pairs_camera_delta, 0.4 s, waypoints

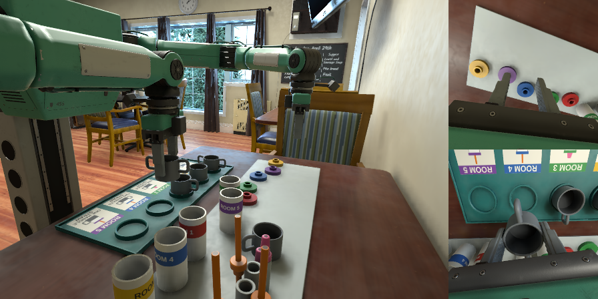R -131 36 575, -1 96 29, 23 -28 93, 56. L 224 -51 778, -2 96 28, -23 27 -93, 42. Base. Camera 326, 2 -96 -28

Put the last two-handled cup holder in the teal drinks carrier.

R: position x=-31 y=+46 z=+18 rotation rx=-0.2 ry=+8.4 rz=+3.2 grip=-8 | L: position x=+0 y=+0 z=+0 | base forward=+0 left=+0 turn_left=+0.0
